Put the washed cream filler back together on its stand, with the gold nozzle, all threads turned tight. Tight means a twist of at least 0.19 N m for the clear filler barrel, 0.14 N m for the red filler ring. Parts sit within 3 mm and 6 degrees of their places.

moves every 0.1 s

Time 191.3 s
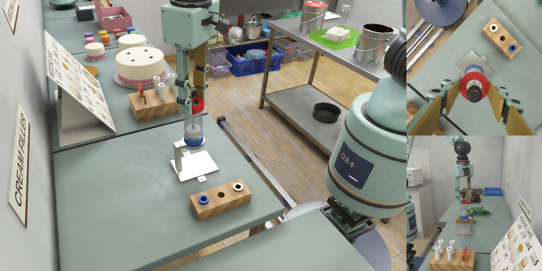C539 R492601413499600500446500416058e578436423

R499500499500541500500
R499500499500542500500
R499500499500542500500
R499500499499542500500
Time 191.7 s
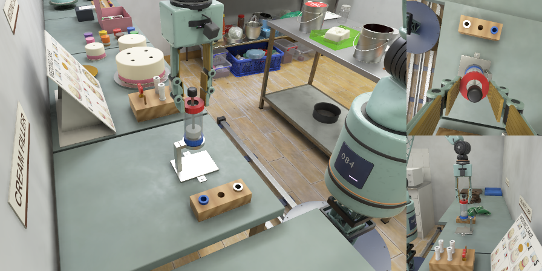C539 R492601413500600500408500460058e578436423

R499500499499542500500
R499500498500542500500
R499500498499542500500
R499500498499541501500
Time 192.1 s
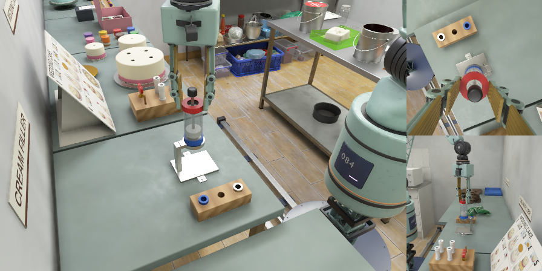C539 R492602413500600500402500520058e578436423

R498500499499541501500
R498500499499542501500
R498500499499542501500
R498500498499542501500
